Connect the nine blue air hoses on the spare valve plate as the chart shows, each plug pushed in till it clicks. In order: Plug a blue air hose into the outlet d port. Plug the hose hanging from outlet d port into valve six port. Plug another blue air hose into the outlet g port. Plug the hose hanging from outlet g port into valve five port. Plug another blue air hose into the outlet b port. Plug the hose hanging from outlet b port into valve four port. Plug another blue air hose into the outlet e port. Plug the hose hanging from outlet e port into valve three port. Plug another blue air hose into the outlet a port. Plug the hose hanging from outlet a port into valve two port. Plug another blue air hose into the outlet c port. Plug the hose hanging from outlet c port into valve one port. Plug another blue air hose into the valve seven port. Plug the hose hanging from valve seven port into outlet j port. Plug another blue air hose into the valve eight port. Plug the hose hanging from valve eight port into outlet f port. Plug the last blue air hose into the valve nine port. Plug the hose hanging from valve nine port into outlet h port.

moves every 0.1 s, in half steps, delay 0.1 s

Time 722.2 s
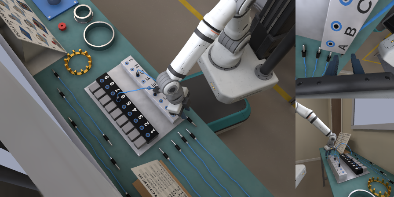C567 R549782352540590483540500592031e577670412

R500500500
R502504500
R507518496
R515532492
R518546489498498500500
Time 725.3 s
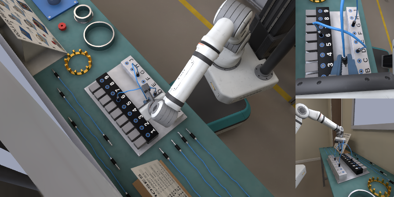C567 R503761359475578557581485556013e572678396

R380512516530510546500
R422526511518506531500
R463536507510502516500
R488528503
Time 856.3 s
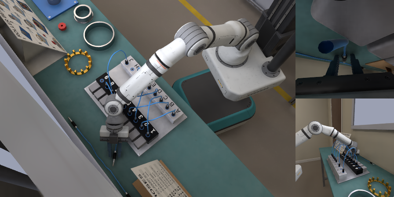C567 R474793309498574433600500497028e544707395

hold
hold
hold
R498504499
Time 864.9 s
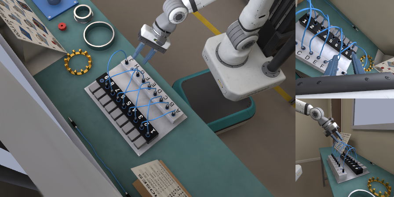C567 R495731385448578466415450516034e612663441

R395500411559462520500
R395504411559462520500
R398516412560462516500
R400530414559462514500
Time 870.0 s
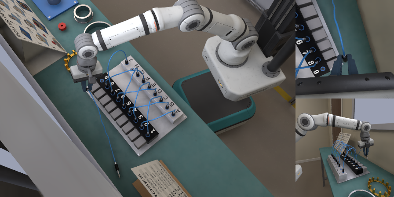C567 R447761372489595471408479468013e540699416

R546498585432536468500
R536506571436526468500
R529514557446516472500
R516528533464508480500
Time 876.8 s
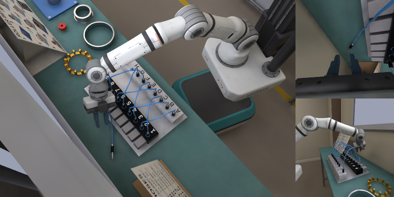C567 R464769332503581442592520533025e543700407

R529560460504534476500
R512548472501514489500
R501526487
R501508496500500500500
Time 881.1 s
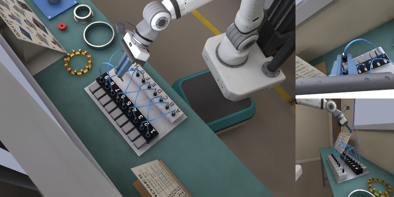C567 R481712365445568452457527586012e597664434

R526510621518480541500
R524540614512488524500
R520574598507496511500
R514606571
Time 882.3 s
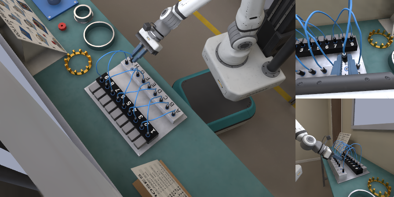C567 R490765405434556450440500580012e593665440

R500514502
R500500500
hold
hold
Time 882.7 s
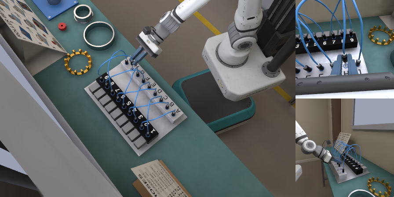C567 R490768405434556451440500580012e591665440

hold
R498508499498500500500
R498514499
R498516499498500499500
R500512500
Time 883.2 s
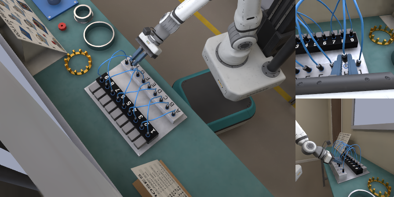C567 R490769405434556450440500580012e589666439

R500512500
R500514500
R500516500
R500516500
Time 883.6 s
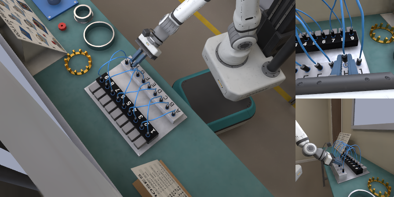C567 R490772405434556450440501580012e587666439

R500514500
hold
hold
hold
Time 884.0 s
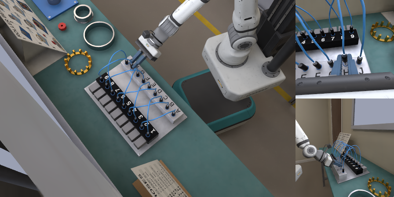C567 R490774405434556450440501580012e585667439

R500510500
R500520500
R500528500
R500528500
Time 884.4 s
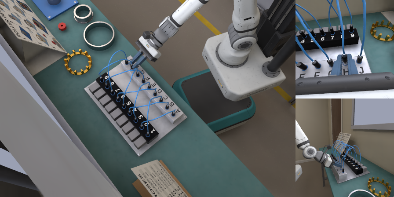C567 R490776405434555450440501580012e583667439

R500530500
R500532500
R500524500
R500514500
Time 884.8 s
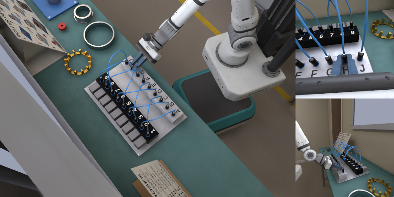C567 R490779405433554449440501580012e579669439

R500506500
R498498500
R498496500
hold
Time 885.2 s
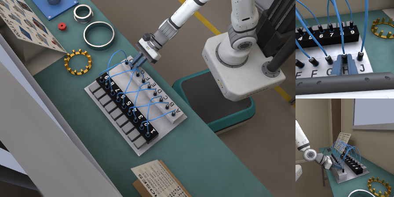C567 R490779405434556450440501580012e580669439

hold
R500496500500500502514
R500496500500500502513
hold
R500498500
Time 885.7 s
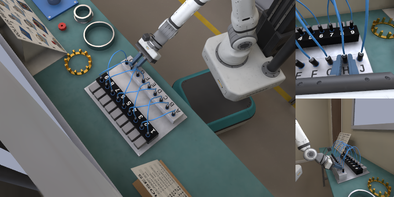C567 R490779405434556450440501580019e580668439

hold
R500500500
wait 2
R513490509
R526474520
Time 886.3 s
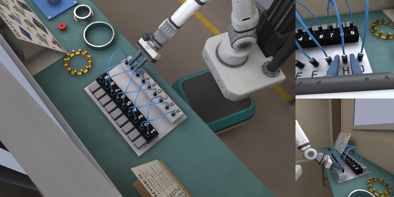C567 R490778405434556450440501580025e581668439

R531446533503500495500
R526426539507500488500
R514416538511500485500
R504420534513500484500
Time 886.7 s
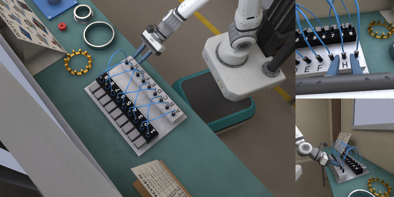C567 R496767411437561452440501580025e599664441

R496424532514500482500
R495424530516500482500
R496420532516500480500
R497408538518500475500
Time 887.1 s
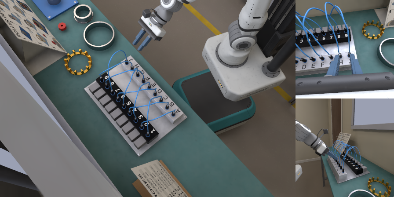C567 R495752417444570457440501580025e608663442

R503402545523502469500
R530428546527502468500
R558468535525502469500
R566520502522500472500
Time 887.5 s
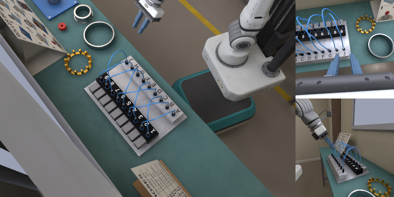C567 R497734425458585469440500580025e612663441

R560556467517500477500
R545564456512500483500
R531544467508500490500
R517522485
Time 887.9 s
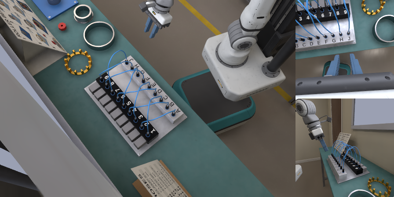C567 R508742422473594480441500580025e614663442

hold
R502500500500500498500
hold
hold
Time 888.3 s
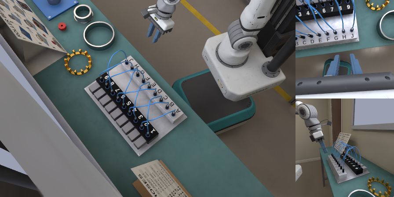C567 R511745420475595482441500580025e614663442

hold
hold
hold
hold
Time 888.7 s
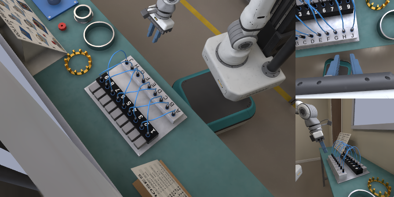C567 R511744420475595482441500581025e614663442

hold
hold
hold
hold
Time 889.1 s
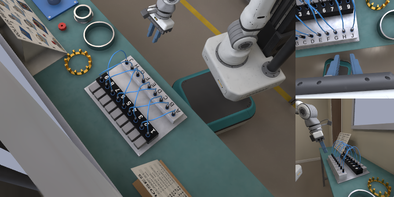C567 R511744420475595482441500580025e614663442

done
